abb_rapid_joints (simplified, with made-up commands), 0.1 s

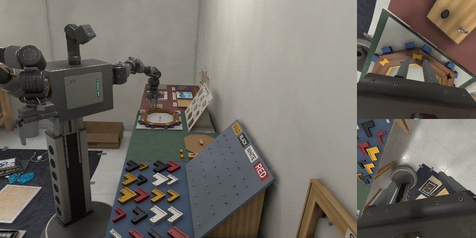R joints 146 46 -133 113 -78 34 147, 449 -373 1172, 0 0 -100, 0 -100 0, 110. L joints 91 132 -118 56 -66 14 -8, -170 789 858, 0 0 -100, 42 91 0, 33. Torso joints 760. Base. Camera 1445 -761 1643, -61 70 -37, 75 67 5
T_ROB_R: MoveAbsJ [146.1,45.7,-132.8,113.1,-77.8,33.9,146.7], v10, fine, tool0;
T_ROB_R: g_MoveTo 110.0;
T_ROB_L: MoveAbsJ [91.0,132.0,-118.0,55.6,-66.4,14.4,-7.7], v10, fine, tool0;
T_ROB_L: g_MoveTo 33.2;
Set_torso [759.8];
Set_base [0.0,0.0,0.0];

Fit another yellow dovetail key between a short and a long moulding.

T_ROB_R: MoveAbsJ [146.1,45.7,-132.8,113.0,-77.7,33.9,146.6], v10, fine, tool0;
T_ROB_L: MoveAbsJ [88.7,135.3,-113.2,70.2,-67.4,8.7,-4.1], v600, fine, tool0;
Set_base [0.0,-0.2,0.0];
